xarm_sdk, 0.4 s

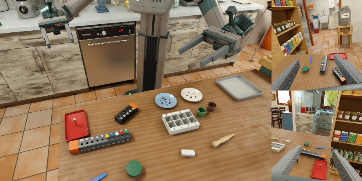R 615 -275 303, 69 68 -24, 69 -72 -5, 86. L 604 279 319, 71 -66 -27, -68 -73 -1, 97. Camera 1183 239 608, -74 -22 -64, -29 96 1
right.set_servo_cartesian([614.7, -274.9, 303.4, -168.5, -75.8, 32.7])
right.set_gripper_position(574)
left.set_servo_cartesian([603.5, 278.6, 318.5, -177.7, -74.4, -45.2])
left.set_gripper_position(644)

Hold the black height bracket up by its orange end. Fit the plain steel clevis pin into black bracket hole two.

right.set_servo_cartesian([672.2, -231.3, 250.3, -172.2, -64.6, 28.7])
right.set_gripper_position(495)
left.set_servo_cartesian([607.6, 210.4, 254.4, -181.9, -61.8, -35.7])
left.set_gripper_position(584)
